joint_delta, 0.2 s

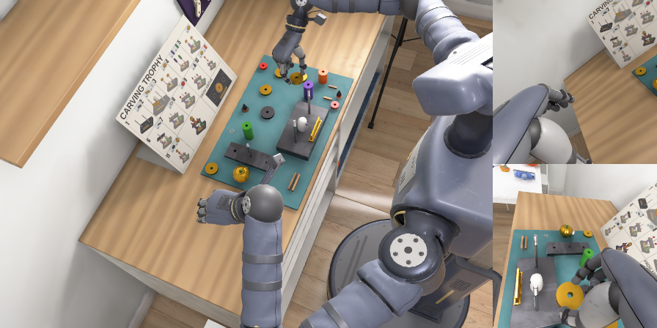R joints 57 57 -58 79 114 -77 -41, 514 -290 984, -34 19 -92, 50 86 0, 22, tips 16 21 124, 15 71 125, 6 44 64, -10 42 57, -22 41 52. L joints 73 63 -49 133 68 -98 60, 447 239 1162, 0 0 -100, -100 0 0, 96, tips 15 12 123, 21 -106 124, 4 -106 125, -13 -107 122, -28 -104 102. Torso joints 762. Base. Camera 151 502 2114, 30 -36 -88, -90 -41 -13

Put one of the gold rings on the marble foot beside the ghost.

R479555510615511529557485t500513497i501487497m500500500r499501499l501499500 L500499500500499500500500 B500500500
